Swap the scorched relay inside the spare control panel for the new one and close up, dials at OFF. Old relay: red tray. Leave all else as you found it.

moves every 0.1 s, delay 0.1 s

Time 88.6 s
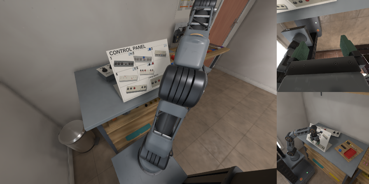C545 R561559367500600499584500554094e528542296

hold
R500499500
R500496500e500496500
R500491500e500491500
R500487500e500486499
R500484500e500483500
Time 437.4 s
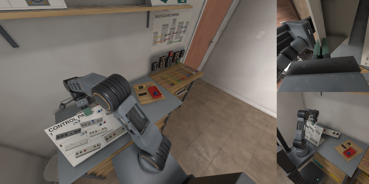C545 R430627328528587460450549571003e482554303

R540499528
R540499528
R539499528
R536500526
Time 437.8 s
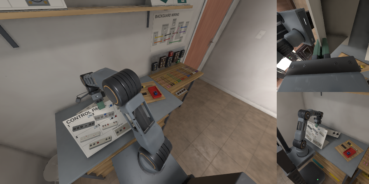C545 R448627341528587459450549571003e489551306

R528502520
R517505512
R509508507
R505509504
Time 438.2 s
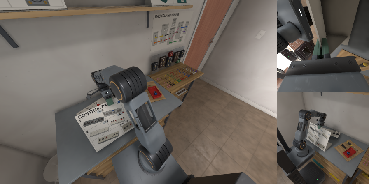C545 R455629345528587459450549571003e492550308

hold
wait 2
R500502500501500500527
hold
hold
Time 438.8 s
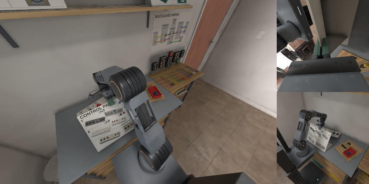C545 R456630346529586459451550571003e492551309

hold
hold
hold
hold
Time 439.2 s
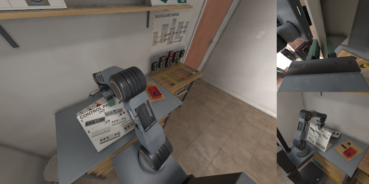C545 R456631346529587459451550571030e492551308

hold
R498494502
R495484507
R493476510500500501530
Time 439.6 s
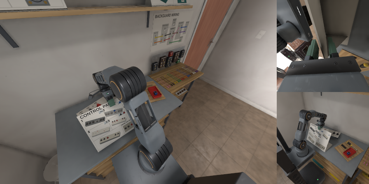C545 R455628347529587459451550571030e492551309

R493474512
R492472513500500500500
R490468515
R488464517
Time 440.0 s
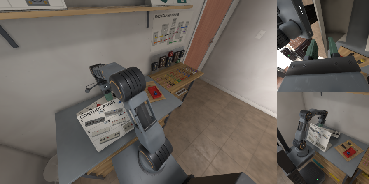C545 R452617352528587459450549571042e491552310

R488462517
R491471513
R496486506
R499497502
